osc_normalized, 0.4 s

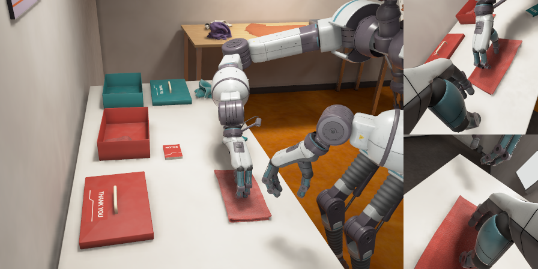R 668 86 39, 0 2 -100, 21 98 2, 61, tips 21 17 153, 30 99 154, 6 99 155. L 618 292 156, -10 9 -99, -73 67 13, 43, tips 21 -26 153, 30 -90 155, 6 -90 154. Base. Camera 1150 1022 789, -30 -83 -47, -94 33 2

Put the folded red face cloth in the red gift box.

[-0.010, 0.003, -0.076, 0.000, 0.000, 0.000, -0.04, 0.000, 0.000, 0.000, 0.000, 0.000, 0.000, 0.000, 0.000, 0.000, 0.000, 0.000, 0.000, 0.000, 0.000, 0.000, 0.28, 0.000, 0.000, 0.000, 0.000, 0.000, 0.000, 0.000, 0.000, 0.000, 0.000, 0.000, 0.000]
